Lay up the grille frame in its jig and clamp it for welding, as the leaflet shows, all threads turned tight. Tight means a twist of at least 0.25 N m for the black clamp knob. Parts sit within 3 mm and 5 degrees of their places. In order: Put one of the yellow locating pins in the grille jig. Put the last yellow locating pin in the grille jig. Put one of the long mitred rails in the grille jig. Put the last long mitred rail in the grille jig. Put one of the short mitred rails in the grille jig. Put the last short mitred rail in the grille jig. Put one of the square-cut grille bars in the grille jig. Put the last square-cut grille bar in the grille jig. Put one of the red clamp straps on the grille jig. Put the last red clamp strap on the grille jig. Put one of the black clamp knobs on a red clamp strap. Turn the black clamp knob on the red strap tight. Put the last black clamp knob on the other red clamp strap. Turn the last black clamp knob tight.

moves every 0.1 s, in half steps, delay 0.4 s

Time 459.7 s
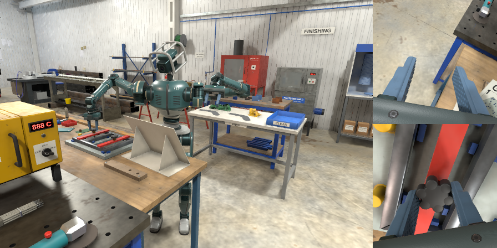C516 R328636653500600501600500494042e354548715 L531561535477553419404500527049e596554629

hold
hold
hold
R502502500500496500500
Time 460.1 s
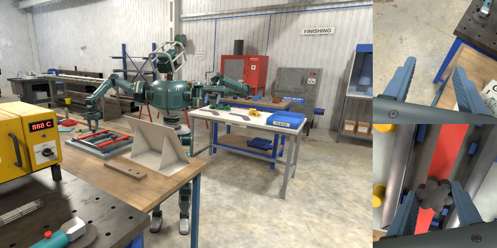C516 R328636653500600501600500494042e354548715 L531561535477553419404500527049e596554629

R502502500500462498500
R500504500498420498500e500506502
R498504500498396500500
R500502502500386500500e500508504
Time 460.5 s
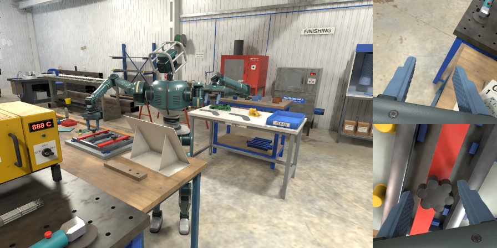C516 R328636653500600501600500494058e353548715 L531561535477553419404500527049e596554629

R500500502500382500500
R500500500498380500500e500508502
R500500500498380502500
R500500500498382502500e502506504
